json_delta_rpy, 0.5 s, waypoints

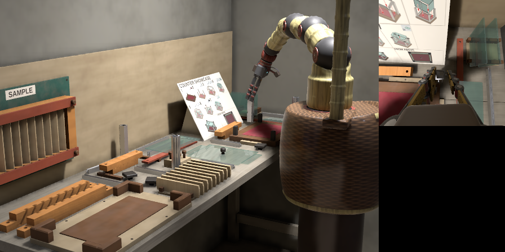R 566 -728 1005, 38 -1 -93, -2 -100 0, 30. Base. Camera -314 1939 1556, 41 -88 -25, -91 -42 -1

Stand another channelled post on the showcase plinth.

{"arm": {"position": {"x": -8.2, "y": 5.4, "z": 95.7}, "rotation": {"roll": 1.6, "pitch": 5.9, "yaw": -32.2}, "grip": 0.00}}
